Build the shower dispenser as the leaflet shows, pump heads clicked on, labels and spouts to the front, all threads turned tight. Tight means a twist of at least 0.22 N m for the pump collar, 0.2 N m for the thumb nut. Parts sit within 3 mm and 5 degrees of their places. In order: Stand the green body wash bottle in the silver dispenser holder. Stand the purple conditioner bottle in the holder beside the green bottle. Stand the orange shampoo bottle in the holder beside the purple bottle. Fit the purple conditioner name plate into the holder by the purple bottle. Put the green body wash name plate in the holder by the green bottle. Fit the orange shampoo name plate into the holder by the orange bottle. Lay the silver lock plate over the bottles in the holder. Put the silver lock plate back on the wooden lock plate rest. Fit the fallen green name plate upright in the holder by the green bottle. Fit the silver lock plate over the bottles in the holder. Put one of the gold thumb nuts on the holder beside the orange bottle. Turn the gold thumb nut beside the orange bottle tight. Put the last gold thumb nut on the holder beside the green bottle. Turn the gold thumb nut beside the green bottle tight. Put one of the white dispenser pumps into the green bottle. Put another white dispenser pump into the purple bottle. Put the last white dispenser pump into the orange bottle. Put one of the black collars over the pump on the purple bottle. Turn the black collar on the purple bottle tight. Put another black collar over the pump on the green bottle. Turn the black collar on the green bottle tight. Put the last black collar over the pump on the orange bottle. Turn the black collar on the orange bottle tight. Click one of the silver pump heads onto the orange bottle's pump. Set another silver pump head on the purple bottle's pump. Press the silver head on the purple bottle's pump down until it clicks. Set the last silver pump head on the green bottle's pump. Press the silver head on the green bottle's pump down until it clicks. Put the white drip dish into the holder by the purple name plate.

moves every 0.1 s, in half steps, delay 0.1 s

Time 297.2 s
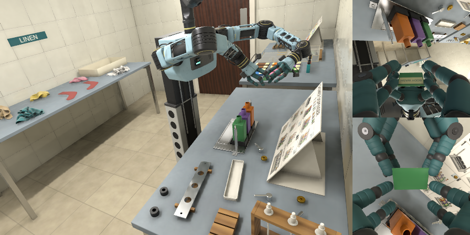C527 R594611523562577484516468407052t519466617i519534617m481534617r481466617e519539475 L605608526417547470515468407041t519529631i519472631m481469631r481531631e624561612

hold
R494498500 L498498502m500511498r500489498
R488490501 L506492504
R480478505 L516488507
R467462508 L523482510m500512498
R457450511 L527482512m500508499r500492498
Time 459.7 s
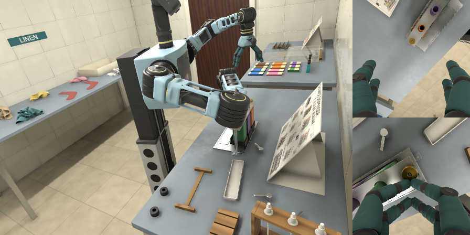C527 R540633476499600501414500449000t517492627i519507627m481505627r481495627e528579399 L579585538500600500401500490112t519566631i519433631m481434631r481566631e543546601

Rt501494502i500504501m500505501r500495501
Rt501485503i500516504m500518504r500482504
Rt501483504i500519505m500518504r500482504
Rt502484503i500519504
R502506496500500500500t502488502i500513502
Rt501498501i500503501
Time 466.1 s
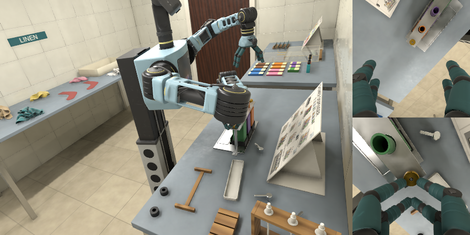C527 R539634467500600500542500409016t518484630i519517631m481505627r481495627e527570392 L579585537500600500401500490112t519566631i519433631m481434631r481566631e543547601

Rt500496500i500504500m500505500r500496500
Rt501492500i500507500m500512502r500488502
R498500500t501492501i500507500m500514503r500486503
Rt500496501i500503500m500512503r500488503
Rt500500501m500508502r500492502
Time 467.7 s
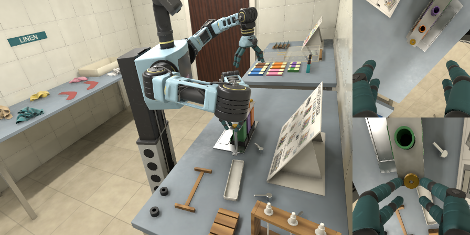C527 R542634466500600500585500447025t519480631i519520631m481520631r481480631e526568391 L580585537500600500401500490112t519566631i519433631m481434631r481566631e542547601

R504498496500458500500t500507497i500490496m500492497r500507497
Rt500519491i500470485m500473487r500525487
Rt500529483i500456470m500461473r500539473
Rt500531481i500453465m500465472r500535472
Rt500532481i500453464r500533473
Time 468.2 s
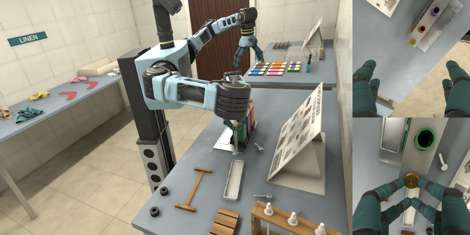C527 R543634465499600500597501477018t518484630i519518631m481505626r481495626e526567391 L580585537500600500401500490112t519566631i519433631m481434631r481566631e542547601

hold
R496498498500504500500
R494498500500524500500
R490498501500542500500
R492498501500540500500t501531482i500454465m500468474r500532474
hold
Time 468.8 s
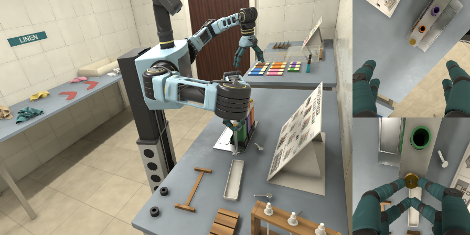C527 R543634465499600499594500465017t518484630i519518631m481505626r481495626e526567391 L580585537500600500401500490112t519566631i519433631m481434631r481566631e542547601

R498496504502512498500
hold
Rt500530483i500456467m500469476r500531476
hold
R498496506500520500500t500529484i500457468m500470477r500530477
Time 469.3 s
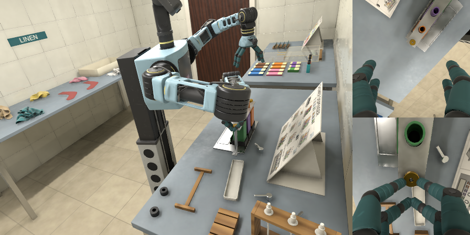C527 R542634464500600500590500457016t518485630i519516631m481505626r481495626e526568391 L580585536500600500401500490112t519566631i519433631m481434631r481566631e542547601

R493498510500552500500
R491498509500564500500
R493498510502550500500
Rt502528484i500458469m500471477r500529477
Rt502527485i499458470m500471478r500529478
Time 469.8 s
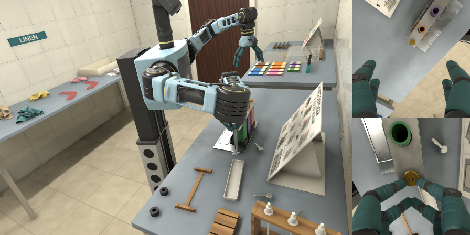C527 R541634465499600500575500434015t517485630i519516630m481505627r481495627e526569391 L579585536500600500401500490112t519566631i519433631m481434631r481566631e542547601

Ri499458470r500528478
Ri499458470m500472478
R504496506500502498500t501521490i499466480m500478485r500522485
Rt501507497i500487495m500492496r500508496
Rt500499500i500501500m500501500r500499500
Rt501497500i500503500m500503500r500497500
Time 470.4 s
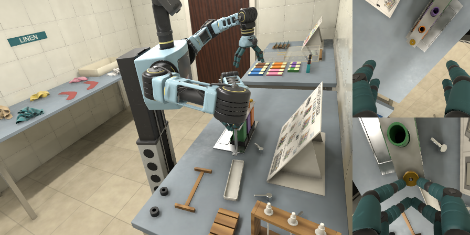C527 R541634465500600500573500432017t516484630i519517631m481506627r481494627e526569391 L579585536500600500401500490112t519566631i519433631m481434631r481566631e542547601

R502498504t501496500i500504500m500504500r500496500
Rt501493500i500507500m500512502r500488502
Rt501493500m500514503r500486503
Rt501497501i500503500m500512503r500488503
Rm500508502r500492502
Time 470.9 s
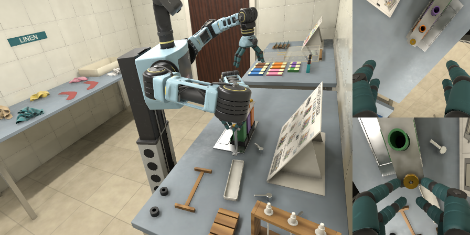C527 R541634466500600500573500431034t518475630i519524631m481518629r481482629e526569392 L580585537500600500401500490112t519566631i519433631m481434631r481566631e542547601

hold
Rm500503501
hold
hold
R504500494500454500500
R511500491500408500500t500506500i500494500m500494500r500505501
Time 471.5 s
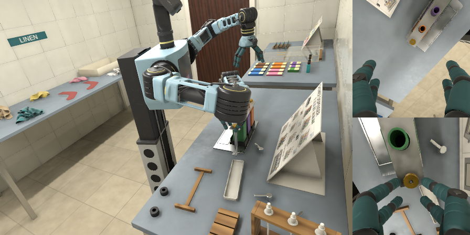C527 R541634466500600500573500432033t518475631i519525631m481524631r481477631e526569392 L580585537500600500401500490112t519566631i519433631m481434631r481566631e542547601

R517500491500372500500t500504499i500495499m500495499r500504499
R518500493500364500500t500515495i500478492m500478492r500521492
R514498495500398500500t500505500i500495500m500495500r500505500
Rt500498501i500503501m500499502
R500498498500476500500t500503499i500494498m500499500r500500501
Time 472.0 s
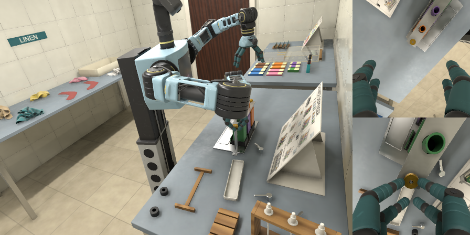C527 R545634465500600500600500502021t518482631i519519631m481511629r481488629e527566391 L580585537500600500401500490112t519566631i519433631m481434631r481566631e542547601

Rt500517492i500473487m500478488r500522489
Rt500528485i500458473m500463473r500537474
Rt500530482i500455467m500465471r500535471
Rt500531482i500455466m500468473
R496498500500504500500t500530483m500468474r500533473
R494498500500522500500
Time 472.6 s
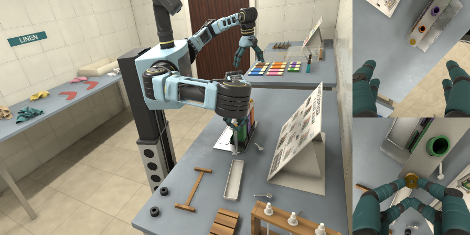C527 R545634465500600500600500508017t518484629i519517630m481504626r481495626e527566392 L580585537500600500401500490112t519566631i519433631m481434631r481566631e542547601

R492500499500540500500
R492500499500540500500
hold
hold
hold
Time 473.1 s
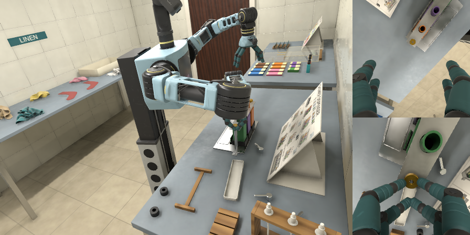C527 R544634465499600500599501489016t517484629i519517630m481504626r481495627e526567392 L580585537500600500401500490112t519566631i519433631m481434631r481566631e542547601

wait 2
Rt501516493i500474487m500482489r500519489
Rt500499500i500499500m500499500r500499500
Rt500498500i500502500m500502500r500498500
Rt500496500i500504500m500504500r500496500
Rt501493501i500507500m500512502r500489501
Rt501491501i500507500m500515503r500487502
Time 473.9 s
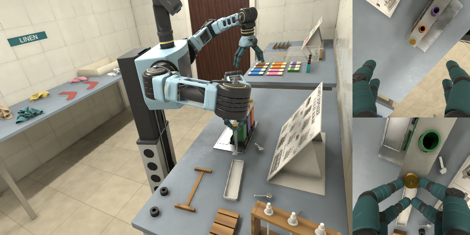C527 R544634465499600500599501487024t517480629i519520630m481508627r481491627e526567391 L580585537500600500401500490112t519566631i519433631m481434631r481566631e542547601

Rt501496501i500504500m500514503r500488503
Rm500510503r500491503
hold
Rt500500501m500504501
Rr500498500
hold
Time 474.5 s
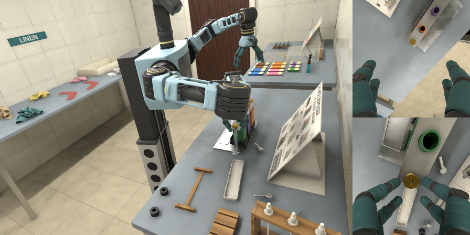C527 R544634465499600500599501487035t518475631i519526631m481524631r481476631e526567391 L580585537500600500401500490112t519566631i519433631m481434631r481566631e542547601

hold
R497480492t500504500i500496501m500496500r500504500
R495462482500504498500
R493454449500510498500t500501500i500499500m500499500r500501500
R491458417500518500500t500509497i500488496m500487496r500513496
R487466385500524500500t500501500i500498500m500499500r500501500e411472414
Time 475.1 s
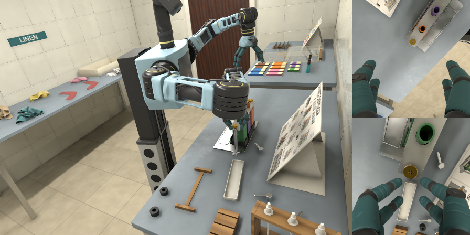C527 R544629460500600500599500484029t518478631i519522631m481522631r481478631e524565389 L580585537500600500401500490112t519566631i519433631m481434631r481566631e542547601

R486470367500530500500
R485476357500532500500
R485478353500532500500
R485482353500532502500
R485484351498532502500i500501500
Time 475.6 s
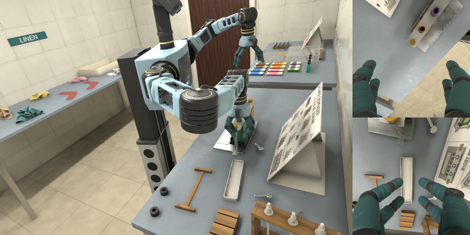C527 R542623433500600501593500464025t518479631i519520631m481521631r481479631e502560371 L580585537500600500401500490112t519566631i519433631m481434631r481566631e542547601

R485486351498534500500
R485486351498534500500
R485488351498534500500
R485488351498532500500
R486490349498532502500
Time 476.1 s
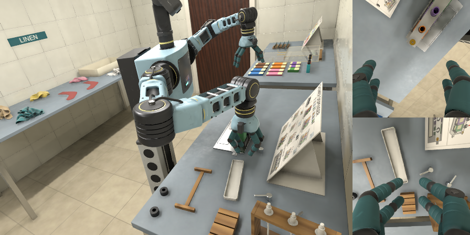C527 R539620404500600501583500444026t518479631i519521631m481521631r481479631e476560364 L579585537500600500401500490112t519566631i519433631m481434631r481566631e542547601

R486492349498532502500
R486494349498532500500
R486496349498534500500
R485498351498534500500
R485500353496532500500
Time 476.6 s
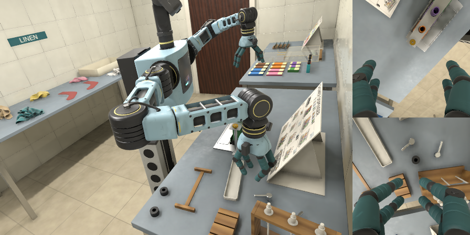C527 R537619374500600501568501427026t518479631i519521631m481521631r481479631e461560365 L580585537500600500401500490112t519566631i519433631m481434631r481566631e542547601

R486508371496528500500
R489514393496524500500
R492512431
R496506464498508500500
hold
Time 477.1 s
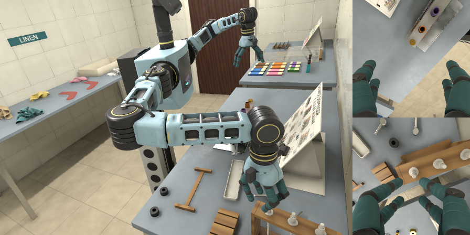C527 R535621352500600501555500416026t518479631i519521631m481521631r481479631e460560365 L580585536500600500401500490112t519566631i519433631m481434631r481566631e542547601

hold
hold
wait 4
R500498504
hold
hold
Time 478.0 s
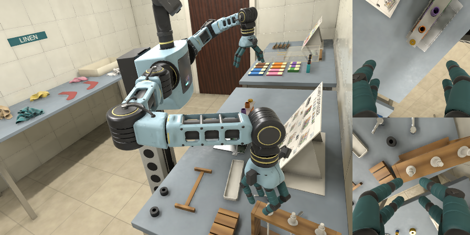C527 R535621351500600500554500416026t518479631i519521631m481521631r481479631e460560365 L580585537500600500401500490112t519566631i519433631m481434631r481566631e542547601

hold
hold
R500522504
R502544504
R502558504
R502558502
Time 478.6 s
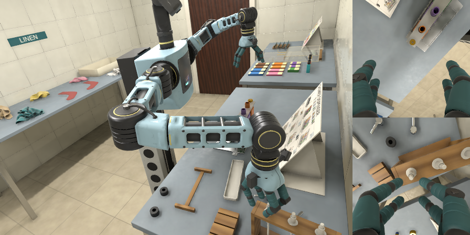C527 R536625351500600500554500416026t518479631i519521631m481521631r481479631e460561365 L579585537500600500401500490112t519566631i519433631m481434631r481566631e542547601

R500542502
hold
hold
Rt500506500i500494500m500495500r500505500
Rt500503500i500498500m500498500r500502500
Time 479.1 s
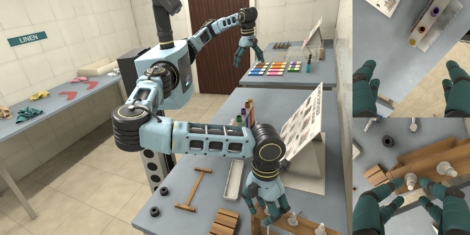C527 R536632351500600500554500416026t518479631i519521631m481521631r481479631e462561365 L580585537500600500401500490112t519566631i519433631m481434631r481566631e542547601

Rt500505498i500492498m500493498r500507498
Rt500506500i500495500m500495500r500505500
R498498502t500504500
Rt500503501i500497501m500497501r500503501
Rt500499500i500501500m500496500r500504500
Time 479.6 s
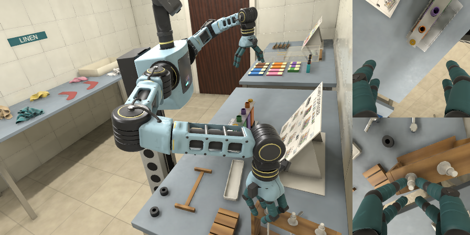C527 R536632351500600500554500416011t518487631i519514631m481514631r481486631e462561365 L580585537500600500401500490112t519566631i519433631m481434631r481566631e542547601

Rt500502499i500497499m500498499r500502499
Rt500506497i500491496m500493497r500507497
Rt500510496i500485493m500488494r500512494
Rt500510496i500484493m500488494r500512494
Rm500491496r500509496
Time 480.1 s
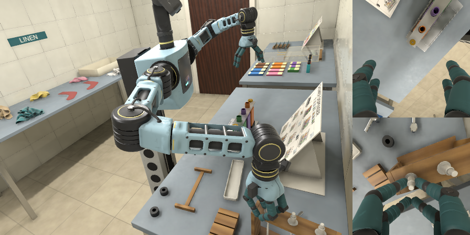C527 R536632351500600500554500416008t518488630i519512630m481506628r481494628e462561365 L580585537500600500401500490112t519566631i519433631m481434631r481566631e542547601

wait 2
R498476502
R498452502
R498428502
R500414502
R500400502
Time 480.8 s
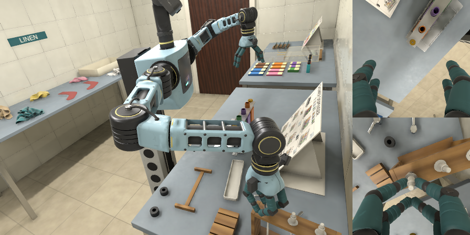C527 R536626351500600500554500416008t518488630i519512630m481506628r481494628e461561365 L580585537500600500401500490112t519566631i519433631m481434631r481566631e542547601

R498392502
R498382502
R498378506
R500396524
R503422552
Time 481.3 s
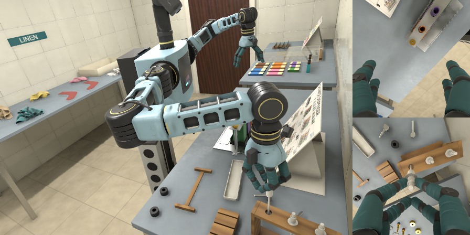C527 R536604351501600500554500416008t518488630i519512630m481506628r481494628e461559365 L580585537500600500401500490112t519566631i519433631m481434631r481566631e542547601

R508450591
R510468623
R513478645
R512486657
R512490661
